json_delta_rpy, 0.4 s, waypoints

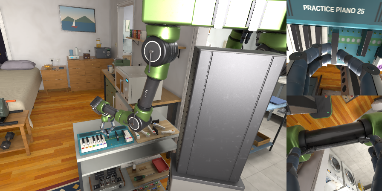R 274 -199 1612, 0 0 -100, 100 0 0, 126, tips 0 -75 146, 12 74 147, -12 74 147. L 311 549 943, -4 5 -100, 52 -85 -6, 7, tips 0 12 145, 12 -12 146, -12 -11 147. Base. Camera -619 191 1641, 92 12 -38, 15 -99 6

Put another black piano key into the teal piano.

{"right": {"position": {"x": 0.3, "y": 0.0, "z": 0.0}}, "left": {"position": {"x": 1.6, "y": -0.2, "z": -18.8}, "rotation": {"roll": -0.1, "pitch": 0.2, "yaw": 0.0}, "grip": 0.00, "thumb": {"thumb_x": 0.0, "thumb_y": -11.5, "thumb_z": -4.6}, "index": {"index_x": 0.0, "index_y": 9.6, "index_z": -3.8}, "middle": {"middle_x": 0.0, "middle_y": 10.1, "middle_z": -4.0}}, "base": {"forward": -0.2, "left": 0.0, "turn_left": 0.0}}
